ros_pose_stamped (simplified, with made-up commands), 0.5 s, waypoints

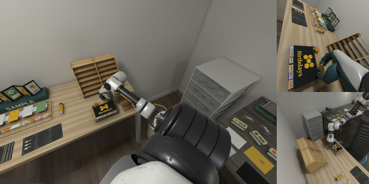R 500 -354 79, 0 0 -100, 92 38 0, 29, tips 15 25 124, 23 69 125, 6 69 125, -10 40 66, -22 39 60. Base. Head -55 48. Camera 37 -70 710, 39 -55 -74, -82 -58 0
pose: {position: {x: 0.5004, y: -0.3542, z: 0.0791}, orientation: {x: 0.556, y: 0.831, z: 0.000, w: 0.002}}
gripper: {position: 0.0290}
thumb: {thumb_x: 0.0151, thumb_y: 0.0247, thumb_z: 0.1242}
index: {index_x: 0.0234, index_y: 0.0687, index_z: 0.1251}
middle: {middle_x: 0.0062, middle_y: 0.0687, middle_z: 0.1249}
ring: {ring_x: -0.0096, ring_y: 0.0400, ring_z: 0.0662}
little: {little_x: -0.0216, little_y: 0.0392, little_z: 0.0595}
base: {forward: 0.0000, left: 0.0000, turn_left: 0.000}
head: {pan: -0.956, tilt: 0.836}

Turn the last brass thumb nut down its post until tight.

pose: {position: {x: 0.5000, y: -0.3535, z: 0.0787}, orientation: {x: 0.569, y: 0.823, z: -0.001, w: 0.000}}
gripper: {position: 0.0186}
thumb: {thumb_x: 0.0152, thumb_y: 0.0307, thumb_z: 0.1242}
index: {index_x: 0.0234, index_y: 0.0629, index_z: 0.1252}
middle: {middle_x: 0.0062, middle_y: 0.0630, middle_z: 0.1250}
ring: {ring_x: -0.0096, ring_y: 0.0404, ring_z: 0.0655}
little: {little_x: -0.0215, little_y: 0.0390, little_z: 0.0600}
base: {forward: 0.0001, left: 0.0002, turn_left: 0.000}
